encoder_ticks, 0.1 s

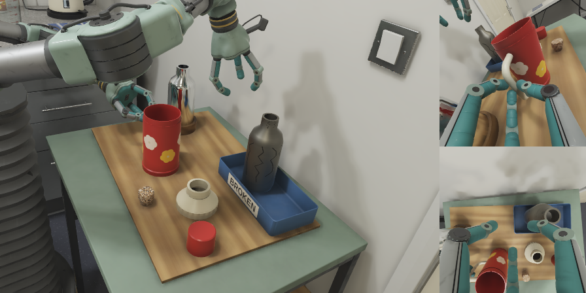R joints 113 45 -99 74 -122 101 -54, 644 -368 265, 38 -6 -92, -59 -78 -19, 59, tips 0 -38 147, 32 19 146, -33 19 147. L joints 66 21 -85 106 42 -25 129, 498 -174 107, 30 -91 -28, -95 -31 0, 12, tips 0 15 146, 15 -8 145, -8 -7 145. Torso joints 309. Base. Camera 83 -1006 622, 53 65 -54, 81 -57 11
3339,2564,925,2890,661,3199,1432,59,0,-38,147,32,19,146,-33,19,147,2804,2281,1080,3249,2527,1763,3521,12,0,15,146,15,-8,145,-8,-7,145,309,0,0,2048

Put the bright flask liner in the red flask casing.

3332,2524,946,2955,667,3195,1487,60,0,-38,147,32,19,146,-33,19,147,2804,2281,1081,3249,2526,1763,3521,0,0,1,139,14,-1,143,-9,3,142,309,0,0,2048
